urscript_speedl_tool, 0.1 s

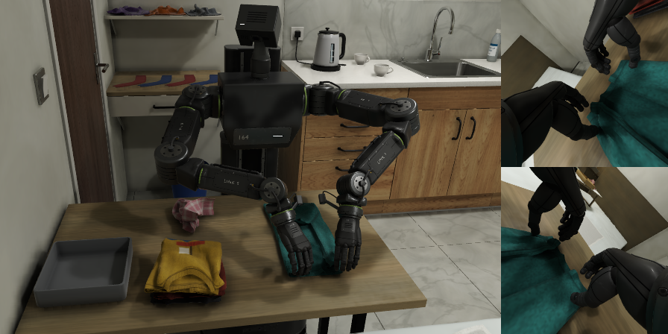R 141 701 921, 3 100 -4, 54 -5 -84, 36, tips 13 15 105, 17 63 105, 3 63 106, -10 64 102, -24 65 91. L 248 700 940, -1 100 -5, 23 5 97, 36, tips 12 -15 105, 18 -63 106, 3 -64 106, -11 -64 102, -23 -66 92. Base. Camera 1489, 1 42 91, 100 -2 0

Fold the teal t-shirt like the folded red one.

speedl(in_tool([-0.004, -0.005, 0.024, 0.06, 0.00, 0.01]), a=5) # right
rq_move(141) # right
set_thumb([0.000, 0.000, 0.000]) # right
set_index([0.000, 0.000, 0.000]) # right
set_middle([0.000, 0.000, 0.000]) # right
set_ring([0.000, 0.000, 0.000]) # right
set_little([0.000, 0.000, 0.000]) # right
speedl(in_tool([0.003, 0.003, 0.022, 0.00, 0.00, 0.00]), a=5) # left
rq_move(142) # left
set_thumb([0.000, 0.000, 0.000]) # left
set_index([0.000, 0.000, 0.000]) # left
set_middle([0.000, 0.000, 0.000]) # left
set_ring([0.000, 0.000, 0.000]) # left
set_little([0.000, 0.000, 0.000]) # left
set_base([0.000, 0.000, 0.00])
